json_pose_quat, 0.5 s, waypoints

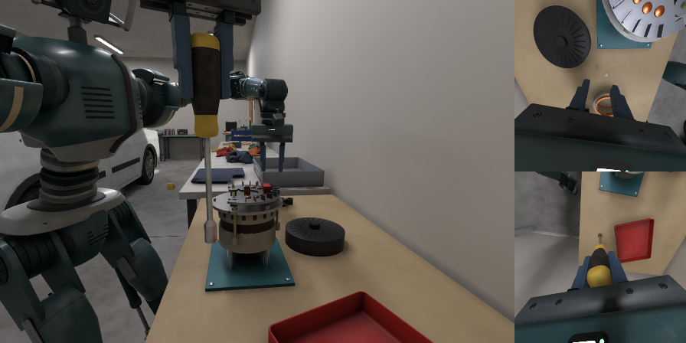R 468 -261 363, 0 2 -100, 75 66 1, 29. L 462 178 201, 0 1 -100, -100 -10 0, 38. Base. Camera 588 -521 327, -23 95 -19, 97 24 0
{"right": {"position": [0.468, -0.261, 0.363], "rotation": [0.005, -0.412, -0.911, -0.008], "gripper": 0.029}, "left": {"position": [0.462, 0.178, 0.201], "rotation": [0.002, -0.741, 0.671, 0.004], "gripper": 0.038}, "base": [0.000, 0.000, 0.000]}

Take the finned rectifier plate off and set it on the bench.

{"right": {"gripper": 0.000}, "left": {"position": [0.473, 0.047, 0.234], "rotation": [0.000, -0.338, 0.941, 0.003]}}
